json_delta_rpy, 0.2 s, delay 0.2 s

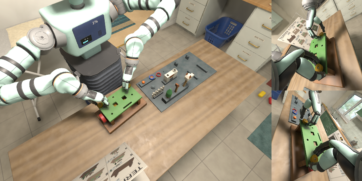R 429 -205 120, 0 -1 -100, 80 61 -1, 28, tips 12 19 104, 20 60 105, 5 60 105. L 435 -38 119, -1 0 -100, -55 83 1, 29, tips 13 -18 105, 20 -60 105, 5 -60 105. Base. Camera 767 -285 699, -40 37 -84, 69 73 -1

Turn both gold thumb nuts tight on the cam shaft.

{"right": {"position": {"x": 0.4, "y": -0.6, "z": -0.2}, "rotation": {"roll": 0.0, "pitch": 0.2, "yaw": 21.0}, "grip": 0.36}, "left": {"position": {"x": 0.3, "y": 0.0, "z": 0.2}, "rotation": {"roll": 0.1, "pitch": 0.0, "yaw": 21.3}}}
